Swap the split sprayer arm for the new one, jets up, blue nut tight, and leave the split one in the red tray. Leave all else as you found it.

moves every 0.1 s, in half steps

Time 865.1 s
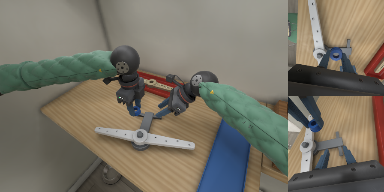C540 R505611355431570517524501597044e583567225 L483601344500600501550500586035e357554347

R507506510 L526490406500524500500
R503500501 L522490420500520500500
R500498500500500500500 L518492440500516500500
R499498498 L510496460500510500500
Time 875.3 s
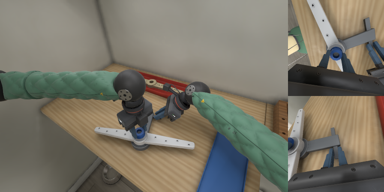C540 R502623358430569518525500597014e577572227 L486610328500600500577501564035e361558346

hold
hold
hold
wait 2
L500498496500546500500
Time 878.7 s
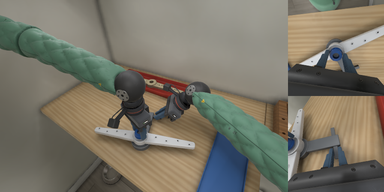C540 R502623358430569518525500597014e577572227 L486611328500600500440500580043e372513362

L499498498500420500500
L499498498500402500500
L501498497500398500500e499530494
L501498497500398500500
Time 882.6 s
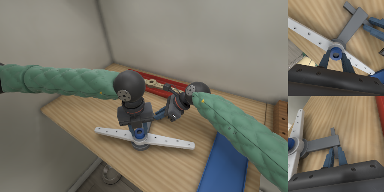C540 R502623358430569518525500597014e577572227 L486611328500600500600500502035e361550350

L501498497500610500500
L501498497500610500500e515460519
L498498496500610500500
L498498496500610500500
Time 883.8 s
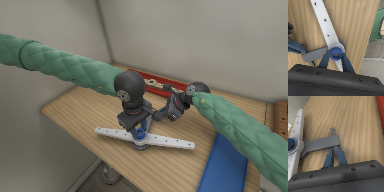C540 R502623358430569518525500597014e577572227 L486611328500600500421500439035e367526359

L500498496500610500500
L500498496500608500500
L500498496500612500500
L498498496500610500500e520468507
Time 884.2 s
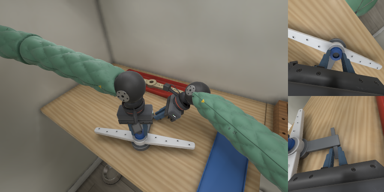C540 R502623358430569518525500597014e577572227 L486611328500600501402500518035e370520361

L498498496498606501500
L498498496500586500500
L500498496500558500514
L498498496500530500508
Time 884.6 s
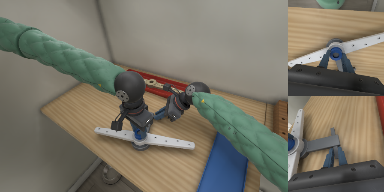C540 R502623358430569518525500597014e577572227 L486611328500600500432500573035e372514362

L498498496500510500500
hold
L501496497500492500500
L501498497500452500500
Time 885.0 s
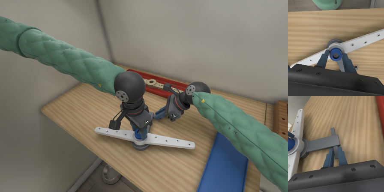C540 R502623358430569518525500597014e577572227 L486611327500600500433500575043e372514362

L499498498500412500500
L499498498500394500500e497528495
L499498498500390500500
L501496497500392500500
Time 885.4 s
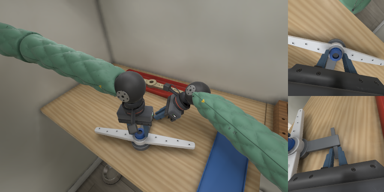C540 R502623358430569518525500597014e577572227 L486611328500600500400500510043e370519361

L498498496500392500500
L499496498500392500500
L501498497500390500500
L501498497502390499500e497536490
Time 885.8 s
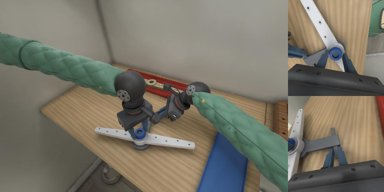C540 R502623358430569518525500597014e577572227 L486611327500600500425500433043e367528359

L499498498502390499500
L499498498500390500500
L499498498500390500500e499534489
L501498497500392500500
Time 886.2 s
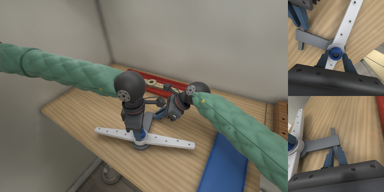C540 R502623358430569518525500597014e577572227 L486611328500600500500500400043e365535356

L500498496500390500500
L499498498500390500500
L499498498501390502500
L499498498501390502500e501536486
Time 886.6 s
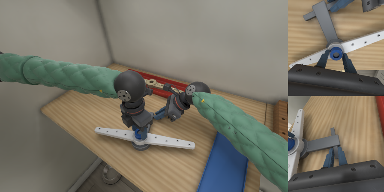C540 R502623358430569518525500597014e577572227 L486611328500600499575500433043e363543353

L501498497500392500500
L501498497502392499500
L498498496501394502500
L499498498500412500500
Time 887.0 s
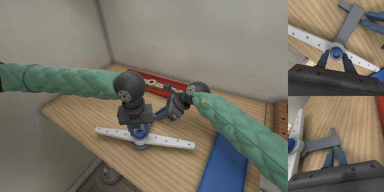C540 R502623358430569518525500597014e577572227 L486611327500600500600500500043e361552349

L501498497502438499500e506520490
L501498497500466500500
hold
hold
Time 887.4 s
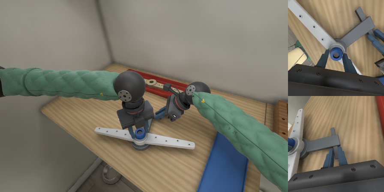C540 R502623358430569518525500597014e577572227 L486611328500600499592500539043e361554348

L501496497501502502460
L500496496501500502460
L498498496502500499460
L498498496500500500464
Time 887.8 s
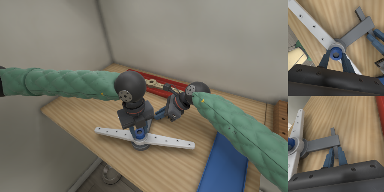C540 R502623358430569518525500597014e577572227 L486611327500600500592500539035e361554348

L499498498500500500500
hold
hold
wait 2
L498498496500544500500
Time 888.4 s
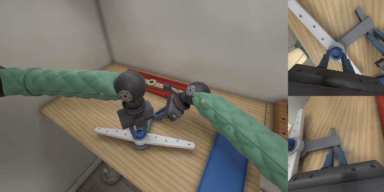C540 R502623358430569518525500597014e577572227 L486611328500600500592500539035e362554348

L498498496500586500500
L499498498500600500500
L499498498499602498500
L501498497499602498500e512462518
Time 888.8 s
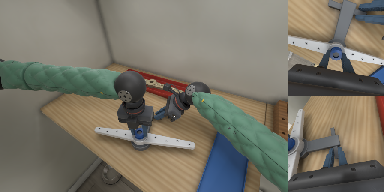C540 R502623358430569518525500597014e577572227 L485611328499600500595500469035e362548351

L501498497499600498500
L499498498500600500500
L499498498499600498500
L499498498497600499500
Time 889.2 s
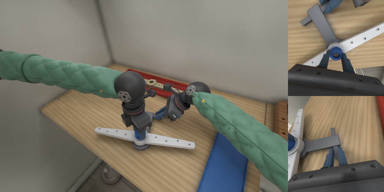C540 R502623358430569518525500597014e577572227 L486611328500600500548501412035e364540355

L500498496498602501500e517466514
L500498496498600501500
L500498496498602501500
L498498496498602501500
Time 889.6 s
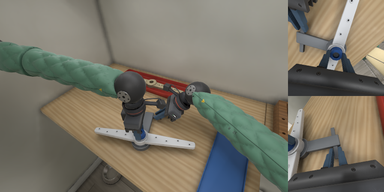C540 R502623358430569517524500597014e577572227 L486612328500600501474501403035e366532357

L498498496498602501500
L500498496498602501500e519468510
L500498496498602501500
L500498496498600501500
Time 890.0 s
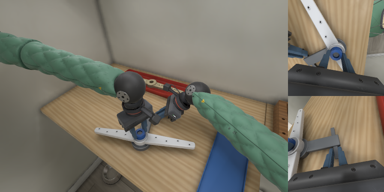C540 R502623358430569517524500597014e577572227 L486612328501600501414501449035e368525360

L500498496499598503500
L498498496499594503500
L498498496498586501500e519476506
L498498496500574500500
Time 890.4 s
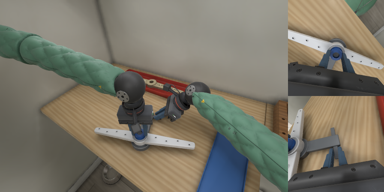C540 R502623358430569518525500597014e577572227 L486612328501600500402501517035e369519361

L500498496501562502500
L498498496499556503500
L498498496501552502500
L498498496500546500500
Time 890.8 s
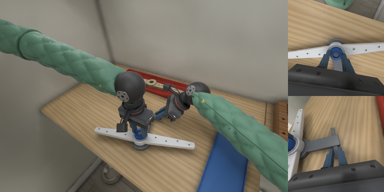C540 R502623358430569518525500597014e577572227 L486612328501600500418500558035e371516362

L498498496501542502500
L498498496501536502500
L498498496501530502500
L498498496501520502500
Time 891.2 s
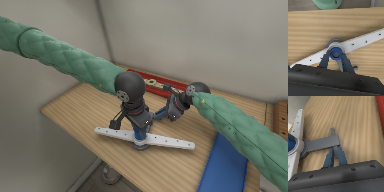C540 R502623358430569518525500597014e577572227 L486612328501600500437500578035e372514362

L498498496500514500500
L498498496500510500500
L498498496501510502500
L498498496501510502500
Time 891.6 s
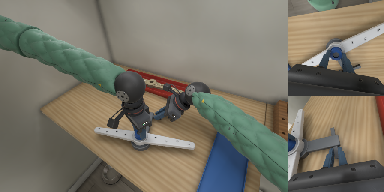C540 R502623358430569518525500597014e577572227 L486612328501600500444500583035e372513362

L498498496500510500500
L498498496500510500500
L498498496501510502500
L500498496501510502500
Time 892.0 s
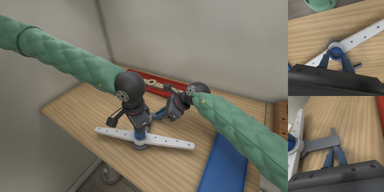C540 R502623358430569518526500597014e577572227 L486612328501600500449500586035e372513362

R499496498500500500500 L499498498500498500500
hold
hold
hold
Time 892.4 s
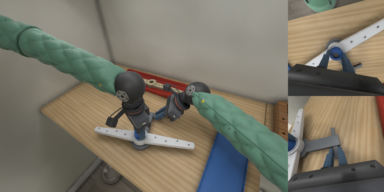C540 R502623358430569518525500597014e577572227 L486612328501600500449500586035e372513362

hold
R498496496500500500536 L501496497500498500525
hold
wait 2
R501498497
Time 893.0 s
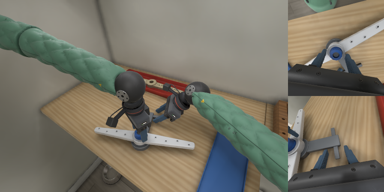C540 R502622358430569518525500597050e577572227 L486612328501600500448500586060e372513362

hold
R502494499 L499494498
R505484497 L499484498
R512468493 L500466496503500501500
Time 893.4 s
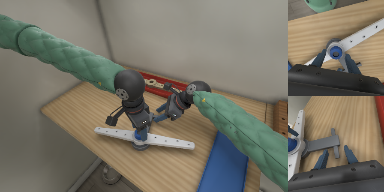C540 R503621357430569518525501597050e578571227 L486610328500600500448500586060e372512362

R522446490 L501446490510500501500
R533430489 L502436483520500503500
R543418488 L503442476528500505500
R549416485 L506450474532500508500
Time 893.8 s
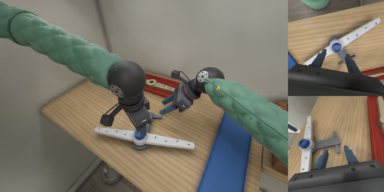C540 R511606355430570518525500597050e584565224 L486598324498599516449485584060e377505363

R554416482 L506454474533500510500
R552418483 L505454472534500509500
R547428486 L505456472534500509500
R537438489 L504456473534500509500
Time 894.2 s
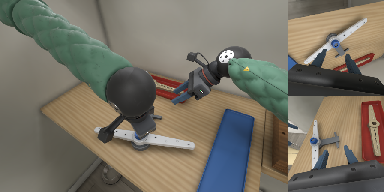C540 R522589352430569518525500597050e591557220 L488588319491591541450461577060e392497363

R523458492 L503460476532500508500
R511474494 L502466478525500505500
R504486498 L500476487518500504500
L498486492509500504500
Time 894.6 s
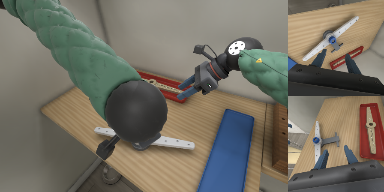C540 R525585352430569518525500597050e594554219 L489582315488582555452446569060e406491361

hold
L496496497
hold
hold
